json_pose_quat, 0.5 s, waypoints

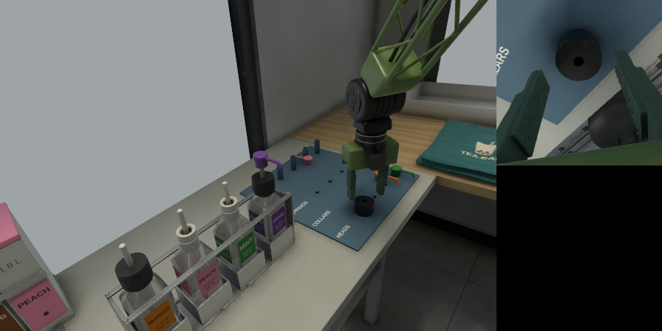R 825 -263 55, 0 1 -100, -41 -91 -1, 62. Base. Camera 440 238 500, 78 -39 -49, -51 -85 -13
{"arm": {"position": [0.825, -0.263, 0.055], "rotation": [0.004, -0.977, 0.211, 0.002], "gripper": 0.062}, "base": [0.000, 0.000, 0.000]}

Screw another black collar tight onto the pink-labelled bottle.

{"arm": {"position": [0.827, -0.263, 0.015], "rotation": [0.002, -0.982, 0.191, -0.002]}}
